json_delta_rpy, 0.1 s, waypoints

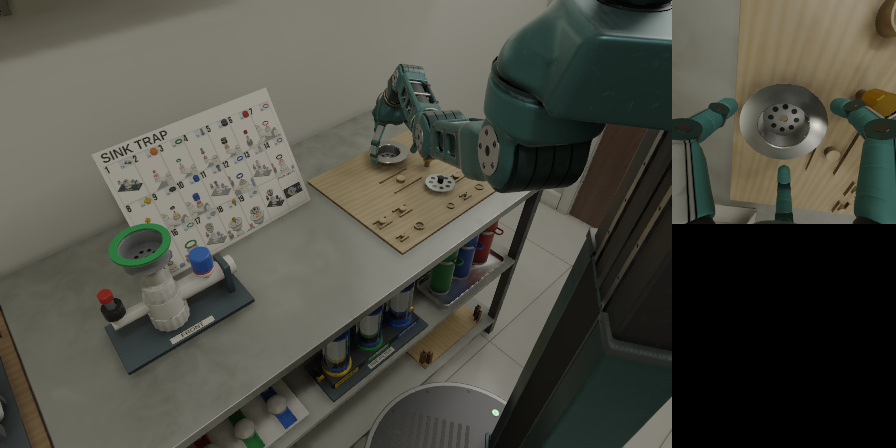R 345 -573 51, 0 0 -100, -63 78 0, 119, tips 0 -68 153, 58 34 152, -59 34 152. Base. Camera 171 529 783, 21 -70 -68, -96 -27 -2

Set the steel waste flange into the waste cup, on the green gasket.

{"arm": {"position": {"x": 0.0, "y": 0.0, "z": -10.0}, "rotation": {"roll": -0.3, "pitch": 0.4, "yaw": 0.0}, "thumb": {"thumb_x": 0.0, "thumb_y": 0.2, "thumb_z": -0.4}, "index": {"index_x": 0.3, "index_y": 0.1, "index_z": 0.0}, "middle": {"middle_x": -0.3, "middle_y": 0.1, "middle_z": 0.0}}}
